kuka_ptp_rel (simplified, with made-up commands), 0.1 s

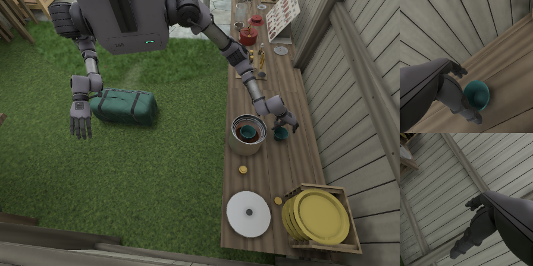R joints -55 14 138 -24 -18 16, 285 -303 1094, 52 -19 -83, 84 26 47, 96, tips 15 -12 123, 26 105 124, 5 106 125, -16 106 122, -40 102 103. L joints -9 44 71 8 -55 81, 338 701 920, 0 0 -100, -25 -97 0, 96, tips 15 11 123, 26 -104 125, 5 -104 125, -11 -40 66, -27 -38 59. Torso joints 642. Base. Camera 838 154 1867, -50 7 -86, 16 99 -2

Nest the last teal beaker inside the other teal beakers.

R: PTP_REL {A1 -0.07, A2 0.47, A3 -0.20, A4 -1.03, A5 0.09, A6 1.38}
L: PTP_REL {A1 1.11, A2 -1.14, A3 -2.03, A4 -0.97, A5 1.18, A6 -0.59}
L: GRIP(95.5)
